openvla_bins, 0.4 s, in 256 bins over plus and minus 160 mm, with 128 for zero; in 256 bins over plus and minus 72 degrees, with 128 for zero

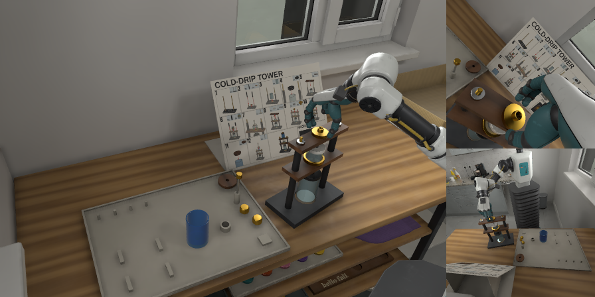R 258 -55 1022, -3 80 60, -62 -49 62, 48, tips 15 15 124, 24 78 125, 6 78 125, -10 42 56, -22 41 51. Base. Camera 825, 4 -80 -60

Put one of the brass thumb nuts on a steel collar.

129 108 112 127 128 127 152 128 129 128 128 128 128 128 128 128 128 127 132 129 127 133 128 128 128
